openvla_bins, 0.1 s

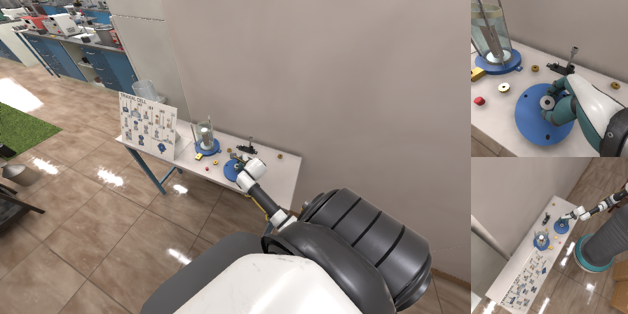R 12 52 838, -45 46 77, 29 -74 61, 25, tips 14 26 124, 23 66 125, 6 66 125, -10 40 62, -21 39 56. Base. Head -35 50. Camera 714, 0 -64 -77

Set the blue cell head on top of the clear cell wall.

128 128 128 128 128 128 26 128 128 128 128 128 128 128 128 128 128 128 128 128 128 128 128 128 128 128 128
